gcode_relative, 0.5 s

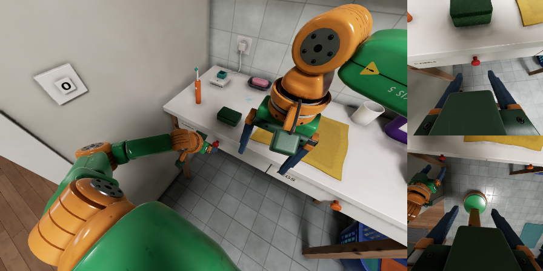R 328 32 1055, 0 0 -100, 0 -100 0, 80. L 431 228 829, 61 -2 -80, -3 -100 1, 62. Camera 117 44 1342, 53 35 -78, 55 -84 0

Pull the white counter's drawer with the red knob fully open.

T1 G91 G1 X0.0 Y-0.4 Z-0.1
T2 G91 G1 X15.1 Y-12.6 Z-14.8 A0.0 B-1.7 C0.2 S61.5
